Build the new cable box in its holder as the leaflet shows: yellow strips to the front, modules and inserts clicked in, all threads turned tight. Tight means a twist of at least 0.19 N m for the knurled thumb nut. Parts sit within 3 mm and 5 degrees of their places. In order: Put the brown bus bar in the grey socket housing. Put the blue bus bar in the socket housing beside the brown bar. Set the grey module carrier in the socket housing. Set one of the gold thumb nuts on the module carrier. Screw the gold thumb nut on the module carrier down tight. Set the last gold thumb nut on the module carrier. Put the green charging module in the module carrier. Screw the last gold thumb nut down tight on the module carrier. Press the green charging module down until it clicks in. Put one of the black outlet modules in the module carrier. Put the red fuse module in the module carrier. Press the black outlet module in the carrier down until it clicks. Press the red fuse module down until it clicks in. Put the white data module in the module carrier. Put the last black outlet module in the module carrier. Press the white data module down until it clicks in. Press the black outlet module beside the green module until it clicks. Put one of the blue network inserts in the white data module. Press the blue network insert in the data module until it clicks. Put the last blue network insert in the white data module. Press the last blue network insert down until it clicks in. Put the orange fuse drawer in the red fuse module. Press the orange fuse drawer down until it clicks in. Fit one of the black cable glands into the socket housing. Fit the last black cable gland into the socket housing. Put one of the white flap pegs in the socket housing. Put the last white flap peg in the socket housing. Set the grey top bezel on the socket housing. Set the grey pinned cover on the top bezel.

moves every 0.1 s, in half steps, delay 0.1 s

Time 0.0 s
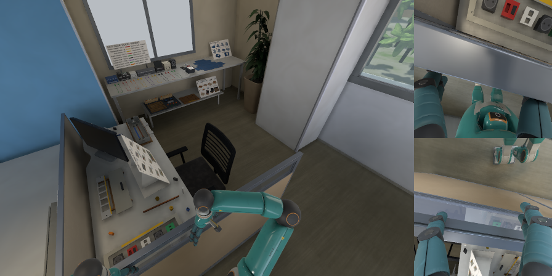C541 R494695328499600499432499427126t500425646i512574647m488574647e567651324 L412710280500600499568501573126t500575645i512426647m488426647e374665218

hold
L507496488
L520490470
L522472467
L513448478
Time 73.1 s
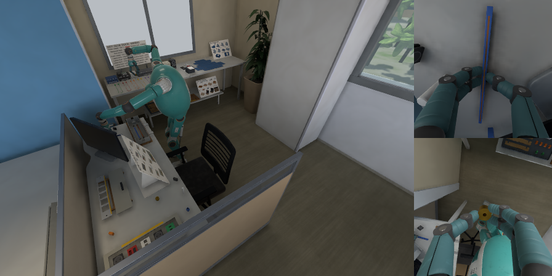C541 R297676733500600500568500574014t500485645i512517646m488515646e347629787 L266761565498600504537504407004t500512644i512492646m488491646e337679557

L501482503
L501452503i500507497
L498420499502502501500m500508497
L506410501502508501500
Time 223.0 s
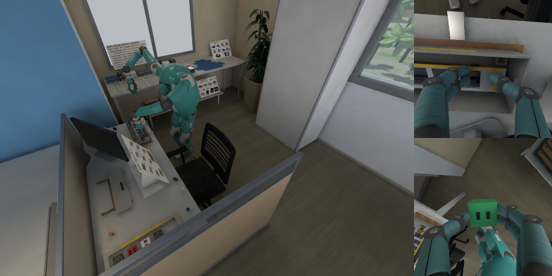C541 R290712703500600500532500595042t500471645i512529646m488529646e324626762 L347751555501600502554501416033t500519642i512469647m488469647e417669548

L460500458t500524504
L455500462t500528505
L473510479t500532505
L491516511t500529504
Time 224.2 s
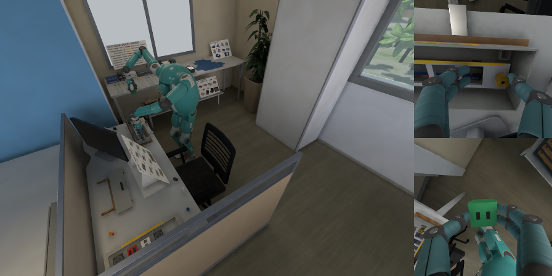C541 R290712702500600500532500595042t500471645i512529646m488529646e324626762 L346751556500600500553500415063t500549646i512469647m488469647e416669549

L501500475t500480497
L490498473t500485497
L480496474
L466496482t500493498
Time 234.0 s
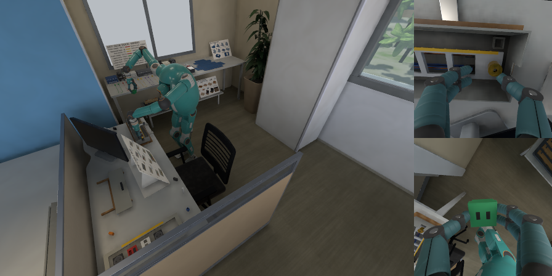C541 R289712702500600500532500595042t500471645i512529646m488529646e324626762 L341751550500600500553500416043t500533646i512472647m488472646e412669552

L494500534t500494499
L508500533
L519500523t500500501
L525500513t500503501
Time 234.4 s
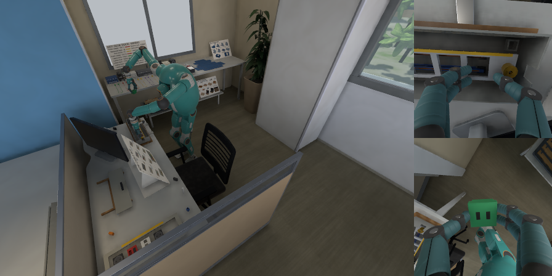C541 R289712702500600500532500595042t500471645i512529646m488529646e324626762 L339751557500600500554500416037t500527644i512472647m488472646e411669553

L527502505
L528502491
L526502480t500504501
L517502471t500506501
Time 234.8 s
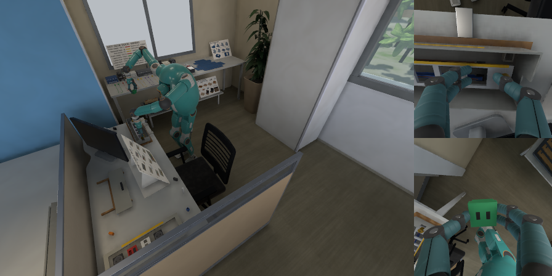C541 R289712702500600500532500595042t500471645i512529646m488529646e324626762 L345751558500600500553501415036t500525645i512472647m488472646e416668549

L507502465t500507501
L494502459t500510502
L480500460t500513503
L466498463t500515503
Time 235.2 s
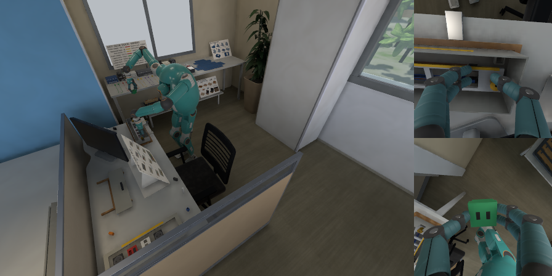C541 R290712703500600500532500595042t500471645i512529646m488529646e324626762 L348751555501600502554501416032t500522643i512472647m488472646e418669549

L453500465t500516503
L445500472t500518504
L495506492500500500500t500517504 B500500500
Lt500515503
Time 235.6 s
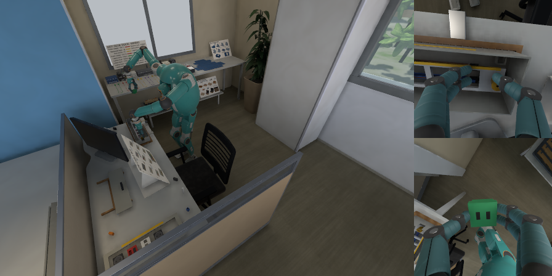C541 R291711703499600500532501595042t500471645i512529646m488529646e324626762 L347751556504600502557500418038t500527644i512472647m488472646e414669551

hold
Lt500503500
Lt500498500
Lt500495499
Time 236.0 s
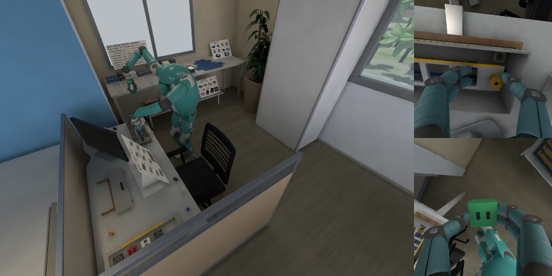C541 R289712702500600500532500595042t500471645i512529646m488529646e324626762 L346752553504600502556500417053t500542647i512472647m488472646e415669550

L502500497500504500500t500493499
L505496496498506503500t500491499
L506486494499506506500t500491499
L506478494499506506500t500491498
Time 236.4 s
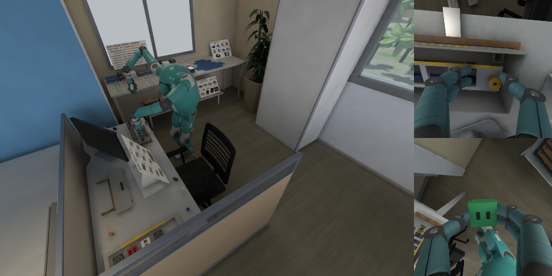C541 R289712702500600500532500595042t500471645i512529646m488529646e324626762 L347751553503600502554500416048t500537647i512472647m488472646e417669549

L501482491498504503500t500492498
L492496486
L489508484t500500501
L493512491t500502501
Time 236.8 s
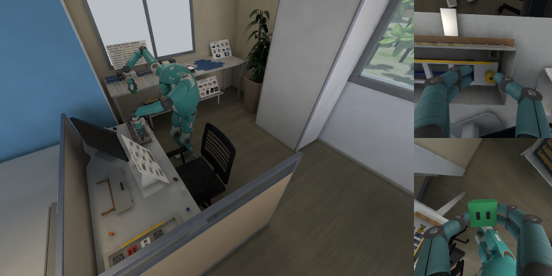C541 R290712702500600500532500595042t500471645i512529646m488529646e324626762 L347748551500600501552501415039t500528645i512472647m488472646e418667548

L499512497
hold
Lt500503501
hold
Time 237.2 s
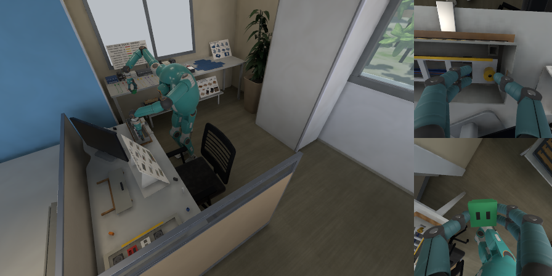C541 R290712702500600500532500595042t500471645i512529646m488529646e324626762 L346749550500600500552500415039t500528645i512472647m488472646e417668549

hold
Lt500503501
Lt500504501
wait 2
L484512500502498501500
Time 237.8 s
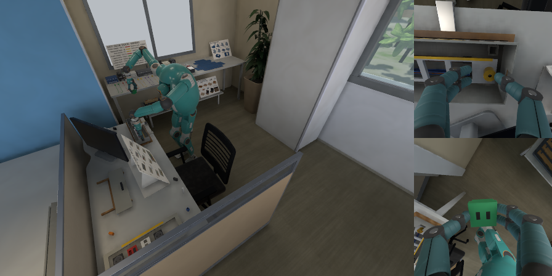C541 R290712702500600500532500595042t500471645i512529646m488529646e324626762 L346749550500600500552500415042t500531645i512472647m488472646e417668549

L469510500
L467506508500498500500t500498500
L471502518t500496500
L479502527t500494500
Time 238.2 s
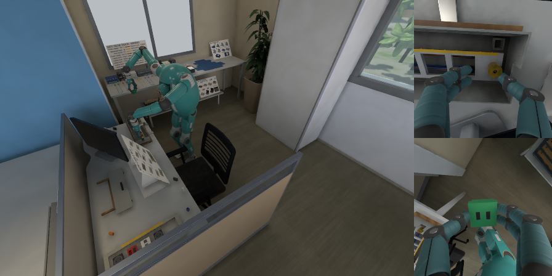C541 R290712702500600500532500595042t500471645i512529646m488529646e324626762 L341751550500600500553500415046t500535646i512472647m488472646e412670552

L489502533t500493499
L504500533t500493499
L516500528t500497499
L525500517
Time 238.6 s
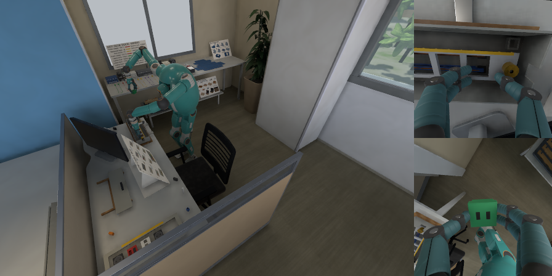C541 R289712702500600500532500595042t500471645i512529646m488529646e324626762 L339752556500600500553500415040t500529646i512472647m488472646e410670553

L529500506t500501500
L529500494500500500500t500502500
L526502483t500504501
L518502474t500505501
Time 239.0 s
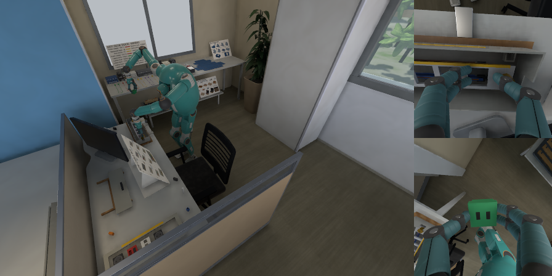C541 R290712702500600500532500595042t500471645i512529646m488529646e324626762 L345751558500600500553500415037t500526645i512472647m488472646e415669550

L512502465t500507502
L499502458t500510502
L485502459t500513502
L469500463t500515503
